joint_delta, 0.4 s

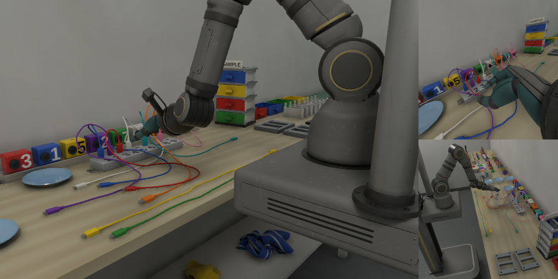R joints -17 32 10 133 46 -57 48, 505 120 103, 72 39 -57, 52 -85 7, 11, tips 13 23 104, 14 56 105, 5 37 61. Torso joints 536. Base. Camera -169 653 326, 62 -74 -26, -76 -65 0

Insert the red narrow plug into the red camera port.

R501619496584197348674501t500500500i499500500m500500502 B500500500
